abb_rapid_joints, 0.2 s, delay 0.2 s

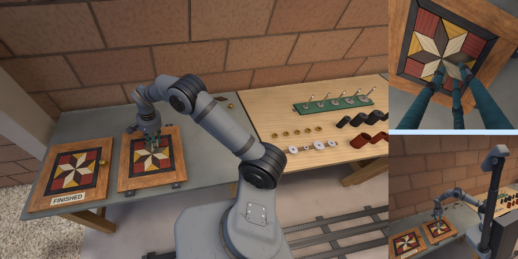R joints 27 -71 57 70 -13 63 48, 518 267 39, -5 3 -100, 39 92 1, 41. Torso joints 782. Base. Head -10 52. Camera 15 156 769, 61 -11 -79, -17 -99 0
MoveAbsJ [26.8,-71.3,56.8,70.2,-12.6,63.0,47.5], vmax, fine, tool0;
g_MoveTo 41.1;
Set_torso [781.6];
Set_base [0.0,0.0,0.0];
Set_head [-9.9,52.0];

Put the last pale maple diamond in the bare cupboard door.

MoveAbsJ [28.1,-74.7,56.4,72.0,-15.2,59.6,52.8], vmax, fine, tool0;
g_MoveTo 35.5;
Set_base [0.0,-0.1,0.0];
Set_head [-10.0,51.9];
